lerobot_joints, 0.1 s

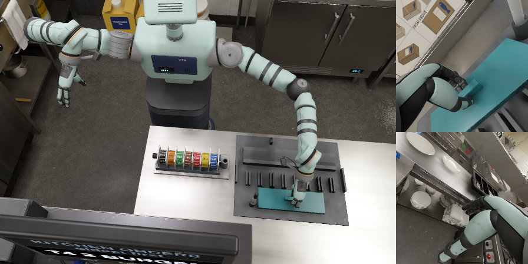R joints 131 95 -75 118 -131 131 -157, 396 -299 363, 0 0 -100, 92 -39 0, 81, tips 13 -10 103, 18 89 104, 3 90 105. L joints 54 78 -44 70 101 -60 19, 601 501 39, 0 0 -100, -100 2 0, 13, tips 13 -27 104, 20 -52 105, 5 -52 105. Torso joints 231. Base. Camera 1023 158 1249, -50 -3 -87, -7 100 0
{"right_j1.pos": 131.4, "right_j2.pos": 94.9, "right_j3.pos": -74.8, "right_j4.pos": 117.6, "right_j5.pos": -130.8, "right_j6.pos": 130.8, "right_j7.pos": -156.9, "right_grip.pos": 100, "right_thumb_x.pos": 12.6, "right_thumb_y.pos": -10.4, "right_thumb_z.pos": 103.3, "right_index_x.pos": 17.8, "right_index_y.pos": 89.0, "right_index_z.pos": 104.3, "right_middle_x.pos": 3.4, "right_middle_y.pos": 89.6, "right_middle_z.pos": 105.3, "left_j1.pos": 54.4, "left_j2.pos": 77.6, "left_j3.pos": -44.0, "left_j4.pos": 69.8, "left_j5.pos": 100.8, "left_j6.pos": -59.7, "left_j7.pos": 18.5, "left_grip.pos": 16, "left_thumb_x.pos": 13.0, "left_thumb_y.pos": -26.9, "left_thumb_z.pos": 104.5, "left_index_x.pos": 19.8, "left_index_y.pos": -52.4, "left_index_z.pos": 105.3, "left_middle_x.pos": 5.3, "left_middle_y.pos": -52.5, "left_middle_z.pos": 105.1, "t1.pos": 230.9, "forward.pos": 0.0, "left.pos": 0.0, "turn_left.pos": 0.0}

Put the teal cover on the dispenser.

{"right_j1.pos": 131.4, "right_j2.pos": 94.9, "right_j3.pos": -74.8, "right_j4.pos": 117.6, "right_j5.pos": -130.8, "right_j6.pos": 130.8, "right_j7.pos": -156.9, "right_grip.pos": 100, "right_thumb_x.pos": 12.6, "right_thumb_y.pos": -10.3, "right_thumb_z.pos": 103.3, "right_index_x.pos": 17.8, "right_index_y.pos": 89.0, "right_index_z.pos": 104.3, "right_middle_x.pos": 3.4, "right_middle_y.pos": 89.6, "right_middle_z.pos": 105.3, "left_j1.pos": 54.4, "left_j2.pos": 77.5, "left_j3.pos": -44.0, "left_j4.pos": 69.6, "left_j5.pos": 100.8, "left_j6.pos": -59.8, "left_j7.pos": 18.4, "left_grip.pos": 12, "left_thumb_x.pos": 13.0, "left_thumb_y.pos": -25.2, "left_thumb_z.pos": 104.4, "left_index_x.pos": 19.8, "left_index_y.pos": -47.4, "left_index_z.pos": 105.3, "left_middle_x.pos": 5.3, "left_middle_y.pos": -47.5, "left_middle_z.pos": 105.1, "t1.pos": 230.9, "forward.pos": 0.1, "left.pos": 0.1, "turn_left.pos": 0.0}
